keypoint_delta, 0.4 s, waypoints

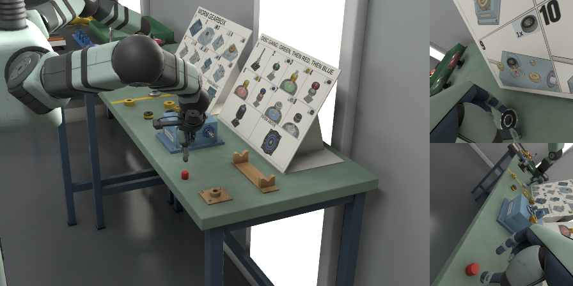R -72 624 1299, 0 100 0, -16 0 99, 19, tips 13 17 105, 13 61 105, 5 37 62, -9 34 55. L -213 683 2046, 1 100 0, -11 0 -99, 16, tips 13 -18 104, 12 -57 105, 5 -37 57, -8 -34 51. Base. Camera 695, 0 42 91, 100 -1 0

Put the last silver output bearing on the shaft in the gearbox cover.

R500500500499500504501500496t500500500i499500500m501500500r500500500 L500460490501500515499500485t501484496i502514496m500500497r500500497 B500500500
